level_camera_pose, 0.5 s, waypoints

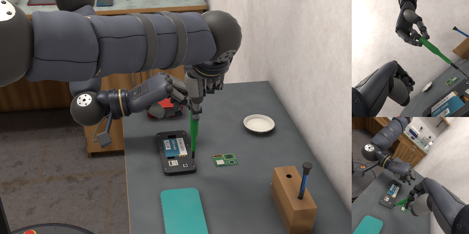R 34 463 716, 1 100 1, -9 -1 100, 2, tips 17 35 124, 17 59 125, 6 45 63, -10 43 56, -22 42 50. L 33 530 830, 85 49 19, -51 86 6, 0, tips 21 -44 80, 18 -48 125, 6 -43 74, -10 -40 67, -22 -39 60. Base. Camera 1489, 0 56 83, 100 1 0
R509616429501600501491499600002t500500500i500500500m500500500r500500500l500500500 L508633458585549519449586506000t500500500i500500500m500500500r500500500l500500500 B500500500

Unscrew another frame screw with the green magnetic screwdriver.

R508616429503600500566498575000t503526489i504475488r500499500 Lt500500499
